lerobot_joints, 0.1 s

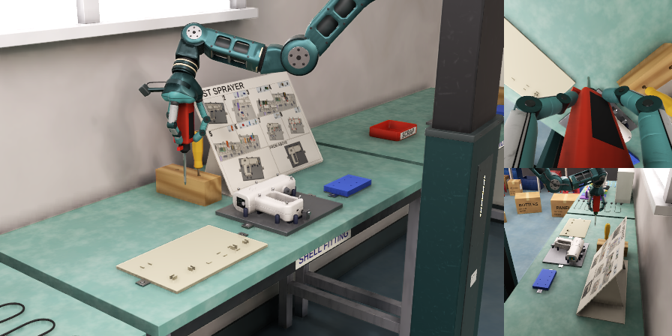R joints -26 33 72 39 -92 111, 491 278 228, 0 0 -100, 19 -98 0, 39, tips 0 -23 150, 26 15 152, -25 15 152. Torso joints 820. Base. Camera -570 1562 674, 53 -79 -30, -83 -56 0
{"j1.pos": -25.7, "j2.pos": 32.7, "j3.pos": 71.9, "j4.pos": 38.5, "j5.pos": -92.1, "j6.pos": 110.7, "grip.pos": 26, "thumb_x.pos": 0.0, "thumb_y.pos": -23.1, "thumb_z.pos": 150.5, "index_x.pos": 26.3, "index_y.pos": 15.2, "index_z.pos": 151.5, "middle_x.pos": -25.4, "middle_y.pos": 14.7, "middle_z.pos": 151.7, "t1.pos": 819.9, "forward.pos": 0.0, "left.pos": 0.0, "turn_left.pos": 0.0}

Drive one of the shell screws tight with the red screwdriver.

{"j1.pos": -25.5, "j2.pos": 33.2, "j3.pos": 70.8, "j4.pos": 38.5, "j5.pos": -91.9, "j6.pos": 110.2, "grip.pos": 16, "thumb_x.pos": 0.0, "thumb_y.pos": 2.1, "thumb_z.pos": 135.6, "index_x.pos": -12.6, "index_y.pos": -3.8, "index_z.pos": 126.5, "middle_x.pos": 13.6, "middle_y.pos": -5.3, "middle_z.pos": 125.7, "t1.pos": 820.0, "forward.pos": -17.2, "left.pos": -0.4, "turn_left.pos": 2.8}
